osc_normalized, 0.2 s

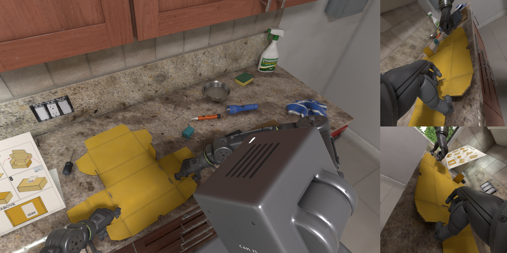R 441 -138 36, 6 16 -99, 44 88 17, 31, tips 11 9 91, 13 68 92, 5 37 63, -8 34 55, -18 33 50. L 434 164 37, 6 -16 -99, -49 86 -17, 31, tips 11 -9 91, 13 -68 91, 5 -37 63, -8 -34 56, -18 -33 50. Base. Camera 43 165 868, 55 -42 -73, -57 -82 4

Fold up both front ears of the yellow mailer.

[-0.006, 0.075, 0.082, 0.102, 0.010, 0.002, 0.34, 0.008, 0.007, -0.006, 0.000, 0.000, 0.000, 0.000, 0.000, 0.000, 0.000, 0.000, 0.000, 0.000, 0.000, 0.000, 0.003, -0.075, 0.084, -0.096, -0.003, 0.005, 0.32, 0.004, -0.007, 0.000, 0.000, 0.000, 0.000, 0.000, 0.000, 0.000, 0.000, 0.000, 0.000, 0.000, 0.000, 0.000, 0.000, 0.000, 0.000]
